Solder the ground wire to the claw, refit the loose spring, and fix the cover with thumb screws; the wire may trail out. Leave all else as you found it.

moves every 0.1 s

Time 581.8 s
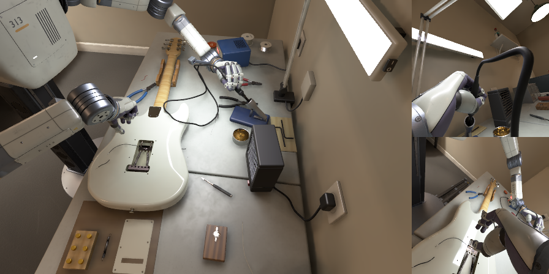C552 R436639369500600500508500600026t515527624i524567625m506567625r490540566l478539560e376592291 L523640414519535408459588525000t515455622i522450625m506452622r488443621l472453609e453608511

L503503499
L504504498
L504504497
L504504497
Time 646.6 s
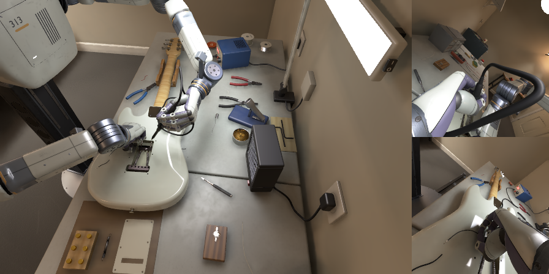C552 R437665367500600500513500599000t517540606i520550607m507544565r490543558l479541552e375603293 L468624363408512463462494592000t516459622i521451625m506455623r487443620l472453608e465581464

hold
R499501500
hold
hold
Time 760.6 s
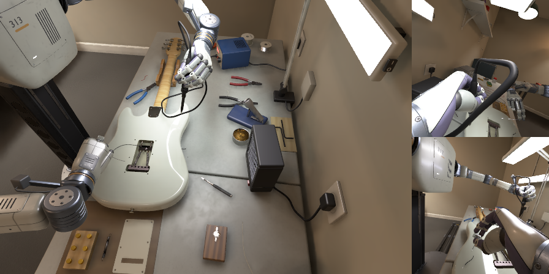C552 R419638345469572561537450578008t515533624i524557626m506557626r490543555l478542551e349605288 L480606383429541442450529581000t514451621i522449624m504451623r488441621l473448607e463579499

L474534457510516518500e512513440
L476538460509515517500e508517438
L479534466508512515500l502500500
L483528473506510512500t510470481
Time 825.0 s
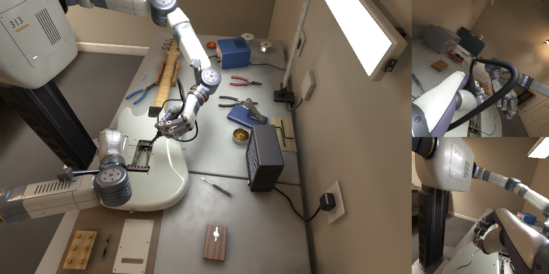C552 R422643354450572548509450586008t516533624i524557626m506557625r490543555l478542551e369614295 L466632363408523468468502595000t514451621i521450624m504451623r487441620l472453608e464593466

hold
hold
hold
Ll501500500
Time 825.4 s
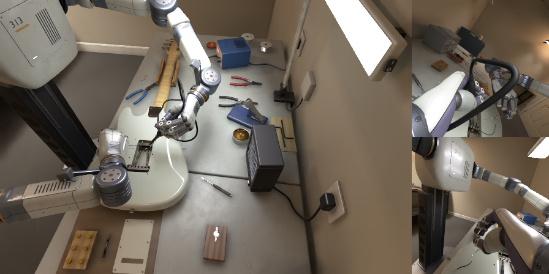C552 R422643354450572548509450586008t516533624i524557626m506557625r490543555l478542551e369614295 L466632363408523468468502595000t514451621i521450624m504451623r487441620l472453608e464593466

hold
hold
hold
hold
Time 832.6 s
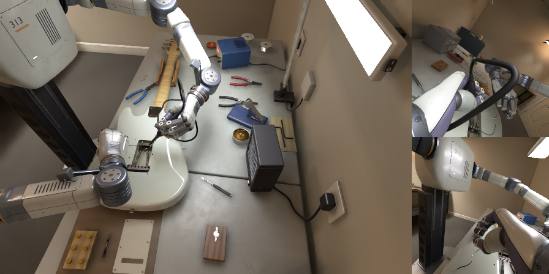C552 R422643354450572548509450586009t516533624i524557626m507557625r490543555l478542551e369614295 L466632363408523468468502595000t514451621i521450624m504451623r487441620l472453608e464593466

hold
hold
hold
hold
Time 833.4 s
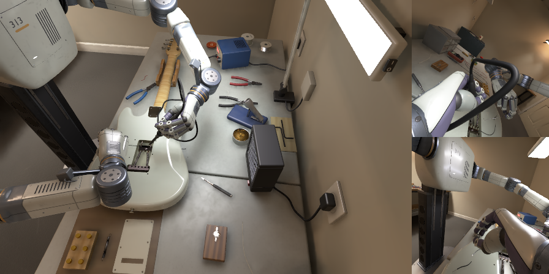C552 R422643354450572548509450586009t516533624i524557626m507557625r490543555l478542551e369614295 L466632363408523468468502595000t514451621i521450624m504451623r487441620l472453608e464593466

hold
Ll501500499
hold
hold
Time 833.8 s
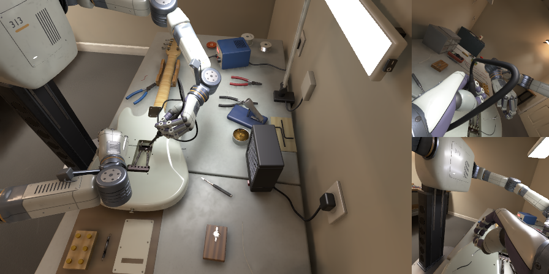C552 R422643354450572548509450586009t516533624i524557626m507557625r490543555l478542551e369614295 L466632363408523468468502595000t514451621i521450624m504451623r487441620l472453608e464593466

Ll502501500
hold
hold
Ll501500500
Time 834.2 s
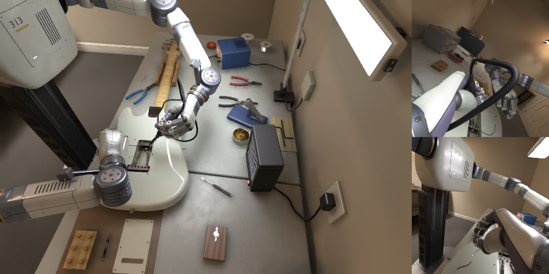C552 R422643354450572548509450586009t516533624i524557626m507557625r490543555l478542551e369614295 L466632363408523468468502595000t514451621i521450624m504451623r487441620l472453608e464593466

hold
hold
hold
hold
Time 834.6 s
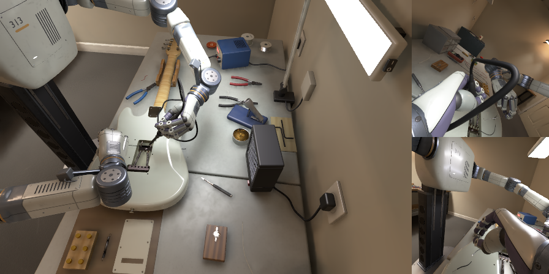C552 R422643354450572548509450586009t516533624i524557626m507557625r490543555l478542551e369614295 L466632363408523468468502595000t514451621i521450624m504451623r487441620l472453608e464593466

hold
hold
hold
hold
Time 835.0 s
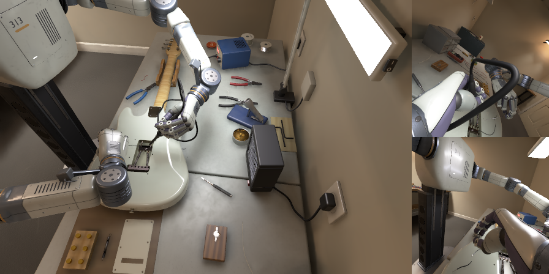C552 R422643354450572547509450586009t516533624i524557626m507557625r490543555l478542551e369614295 L466632363408523468468502595000t514451621i521450624m504451623r487441620l472453608e464593466

hold
hold
hold
hold
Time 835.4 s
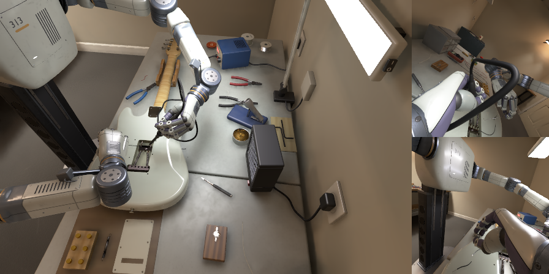C552 R422643354450572548509450586009t516533624i524557626m507557625r490543555l478542551e369614295 L466632363408523468468502595000t514451621i521450624m504451623r487441620l472453608e464593466

hold
hold
hold
hold
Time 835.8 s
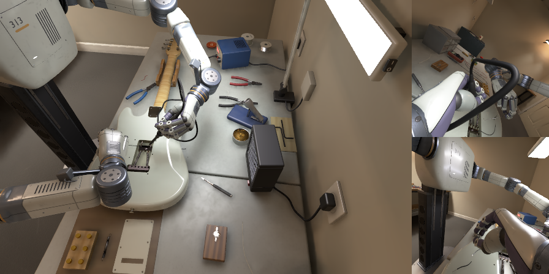C552 R422643354450572548509450586009t516533624i524557626m507557625r490543555l478542551e369614295 L466632363408523468468502595000t514451621i521450624m504451623r487441620l472453608e464593466

hold
hold
hold
hold
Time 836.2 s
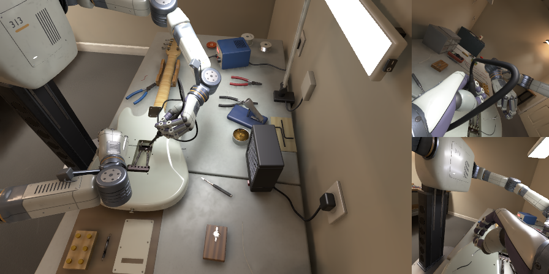C552 R422643354450572548509450586009t516533624i524557626m507557625r490543555l478542551e369614295 L466632363408523468468502595000t514451621i521450624m504451623r487441620l472453608e464593466

hold
hold
hold
hold
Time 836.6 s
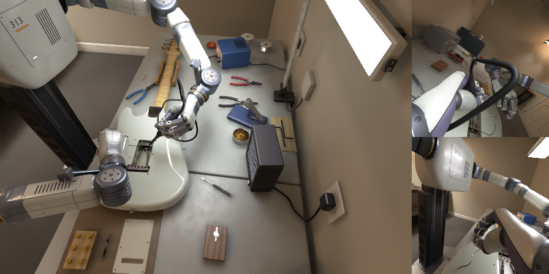C552 R422643354450572548509450586009t516533624i524557626m507557625r490543555l478542551e369614295 L466632363408523468468502595000t514451621i521450624m504451623r487441620l472453608e464593466

hold
hold
hold
hold
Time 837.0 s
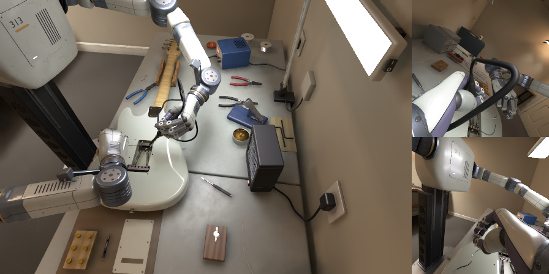C552 R422643354450572548509450586009t516533624i524557626m507557625r490543555l478542551e369614295 L466632363408523468468502595000t514451621i521450624m504451623r487441620l472453608e464593466

hold
hold
Ll502500500
hold
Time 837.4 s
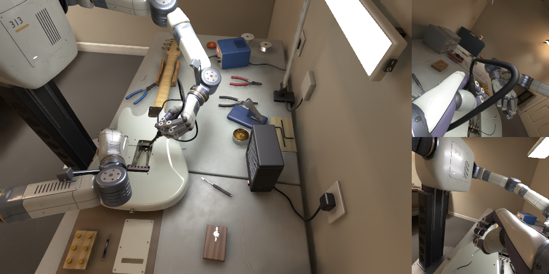C552 R422643354450572548509450586009t516533624i524557626m507557625r490543555l478542551e369614295 L466632363408523468468502595000t514451621i521450624m504451623r487441620l472453608e464593466

hold
hold
hold
hold
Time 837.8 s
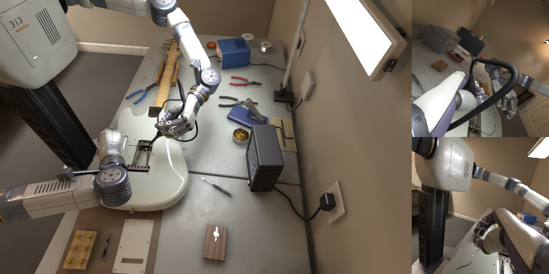C552 R422643354450572547509450586009t516533624i524557626m507557625r490543555l478542551e369614295 L466632363408523468468502595000t514451621i521450624m504451623r487441620l472453608e464593466

hold
hold
hold
hold
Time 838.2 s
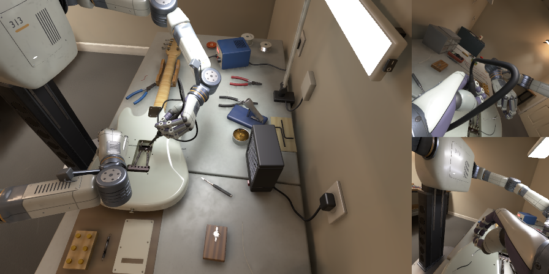C552 R422643354450572548509450586009t516533624i524557626m507557625r490543555l478542551e369614295 L466632363408523468468502595000t514451621i521450624m504451623r487441620l472453608e464593466

hold
hold
Rt503511497i499494498m499494498
hold
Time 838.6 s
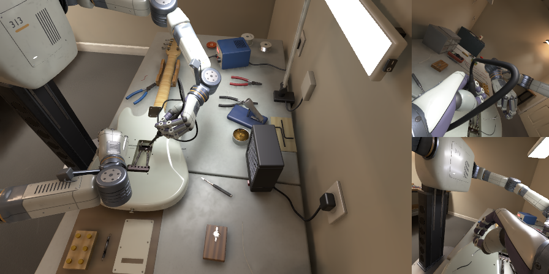C552 R422643354450572548509450586009t516533624i524557626m507557625r490543555l478542551e369614295 L466632363408523468468502595000t514451621i521450624m504451623r487441620l472453608e464593466

hold
hold
Ll501501500
hold
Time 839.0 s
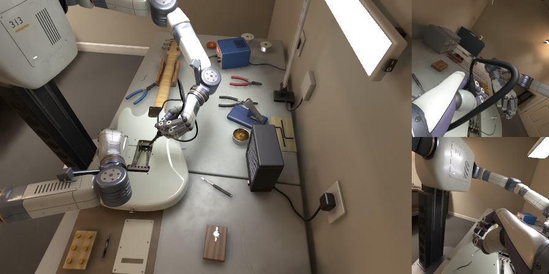C552 R422643354450572548509450586008t517533624i524557626m506556626r490543555l478542551e369614295 L466632363408523468468502595000t514451621i521450624m504451623r487441620l472453608e464593466

Ll501500500
hold
hold
Rt501512497m500496498
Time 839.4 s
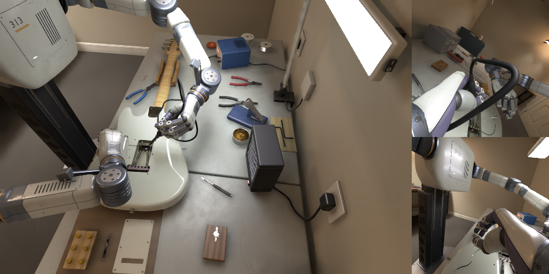C552 R422643354450572548509450586008t517533624i524557626m506556626r490543555l478542551e369614295 L466632363408523468468502595000t514451621i521450624m504451623r487441620l472453608e464593466

hold
hold
hold
hold
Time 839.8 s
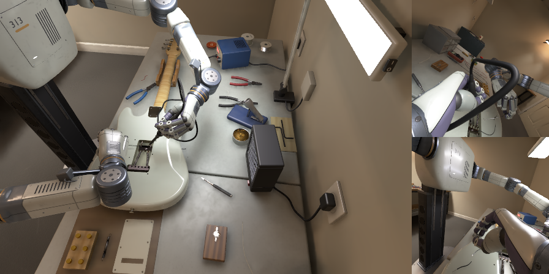C552 R422643354450572548509450586008t516533625i524557626m506557626r490543555l478542551e369614295 L466632363408523468468502595000t514451621i521450624m504451623r487441620l472453608e464593466

hold
hold
hold
hold
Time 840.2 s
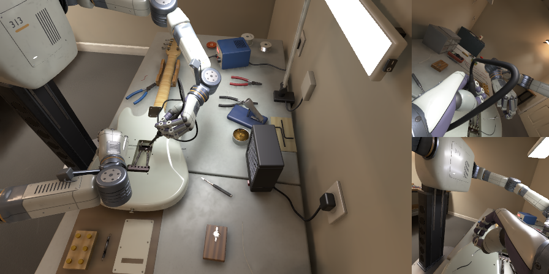C552 R422643354450572548509450586008t516533625i524557626m506557626r490543555l478542551e369614295 L466632363408523468468502595000t514451621i521450624m504451623r487441620l472453608e464593466

hold
hold
hold
Rt500511496
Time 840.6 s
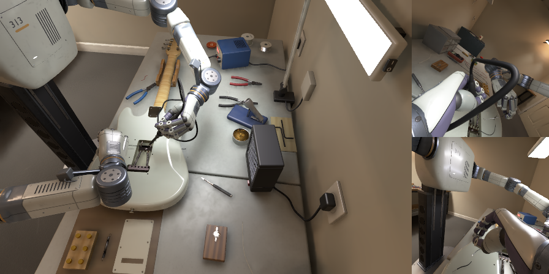C552 R422643354450572548509450586008t516533625i524557626m506557626r490543555l478542551e369614295 L466632363408523468468502595000t514451621i521450624m504451623r487441620l472453608e464593466

hold
hold
hold
hold
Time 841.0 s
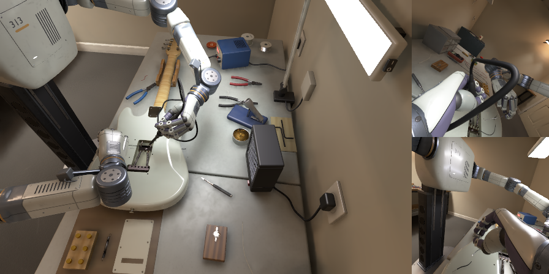C552 R422643354450572548509450586009t516533624i524557626m506557626r490543555l478542551e369614295 L466632363408523468468502595000t514451621i521450624m504451623r487441620l472453608e464593466

hold
hold
hold
hold
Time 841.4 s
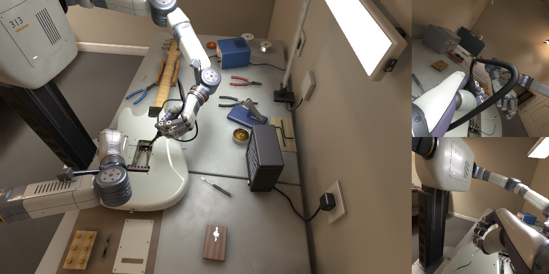C552 R422643354450572548509450586009t516533624i524557626m506557626r490543555l478542551e369614295 L466632363408523468468502595000t514451621i521450624m504451623r487441620l472453608e464593466

hold
hold
hold
hold
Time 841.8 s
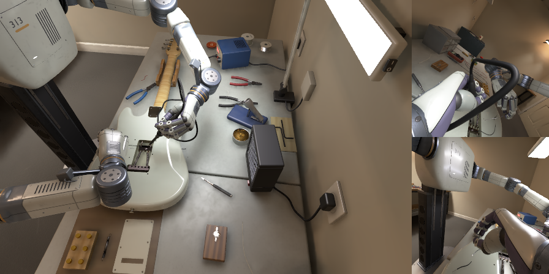C552 R422643354450572548509450586009t516533624i524557626m506557626r490543555l478542551e369614295 L466632363408523468468502595000t514451621i521450624m504451623r487441620l472453608e464593466

Ll502500500
hold
hold
hold
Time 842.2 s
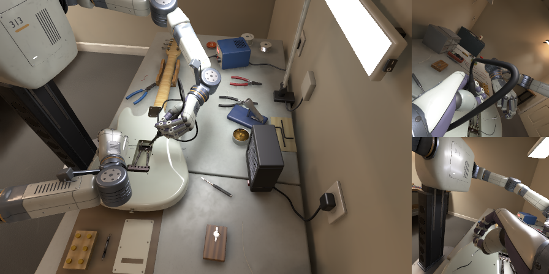C552 R422643354450572548509450586009t516533624i524557626m506557626r490543555l478542551e369614295 L466632363408523468468502595000t514451621i521450624m504451623r487441620l472453608e464593466

hold
hold
hold
hold
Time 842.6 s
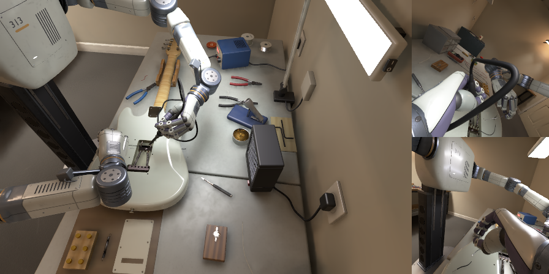C552 R422643354450572548509450586009t516533624i524557626m506557626r490543555l478542551e369614295 L466632363408523468468502595000t514451621i521450624m504451623r487441620l472453608e464593466

hold
hold
hold
Rt501511497m499494497
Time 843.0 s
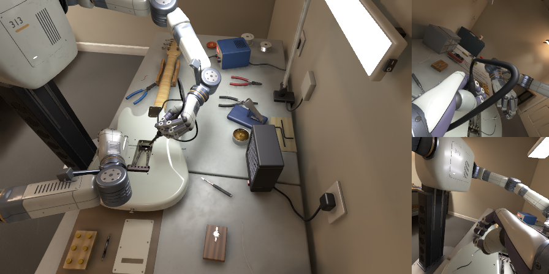C552 R422643354450572547509450586009t516533624i524557626m506557626r490543555l478542551e369614295 L466632363408523468468502595000t514451621i521450624m504451623r487441620l472453608e464593466

hold
hold
hold
hold
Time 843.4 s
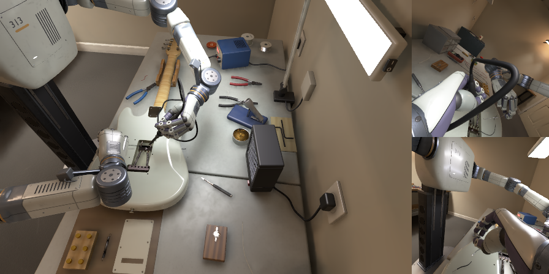C552 R422643354450572548509450586009t516533624i524557626m506556625r490543555l478542551e369614295 L466632363408523468468502595000t514451621i521450624m504451623r487441620l472453608e464593466

hold
hold
hold
hold
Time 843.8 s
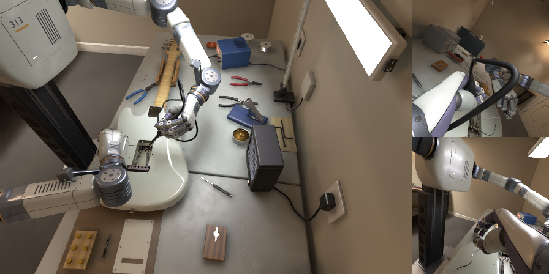C552 R422643354450572548509450586009t516533624i524557626m506556625r490543555l478542551e369614295 L466632363408523468468502595000t514451621i521450624m504451623r487441620l472453608e464593466

Ll501500500
hold
hold
hold
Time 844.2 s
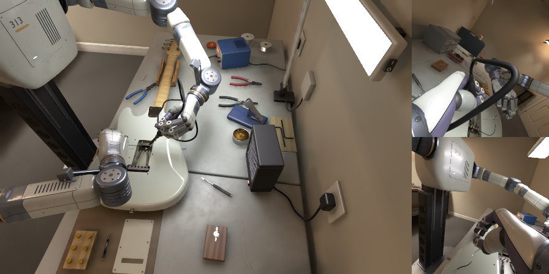C552 R422643354450572548509450586009t516533624i524557626m506556625r490543555l478542551e369614295 L466632363408523468468502595000t514451621i521450624m504451623r487441620l472453608e464593466

hold
hold
hold
hold
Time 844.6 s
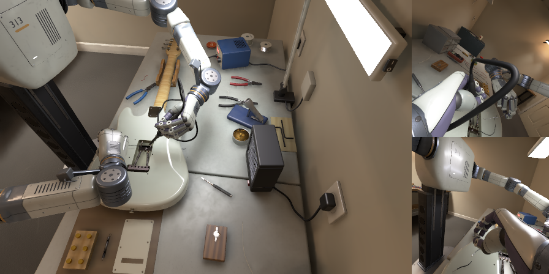C552 R422643354450572548509450586009t516533624i524557626m506556625r490543555l478542551e369614295 L466632363408523468468502595000t514451621i521450624m504451623r487441620l472453608e464593466

hold
hold
hold
Rm500496498
